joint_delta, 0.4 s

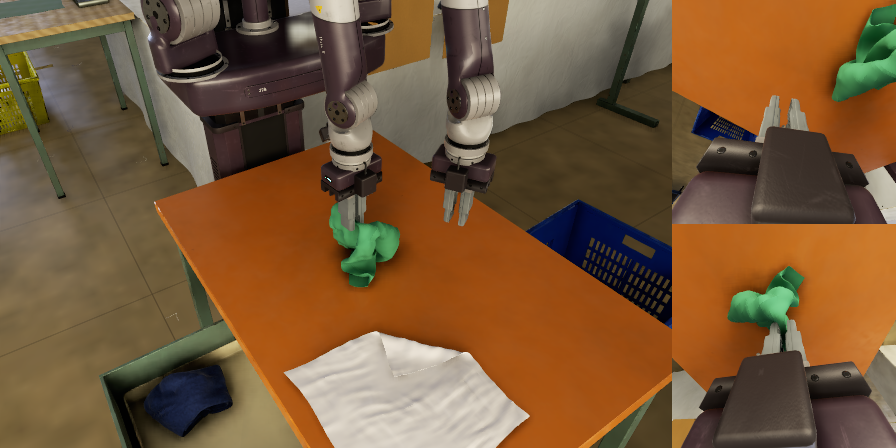R joints -23 41 21 108 2 10 16, 376 -52 908, 0 1 -100, 9 -100 -1, 10. L joints -12 52 9 96 0 23 -49, 473 105 912, 0 0 -100, -87 -50 0, 15. Torso joints 805. Base. Camera 992 -461 1481, -67 41 -62, 54 84 -3

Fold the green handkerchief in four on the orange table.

R600627496378485496414497 L500500500501500500500500 B500500500
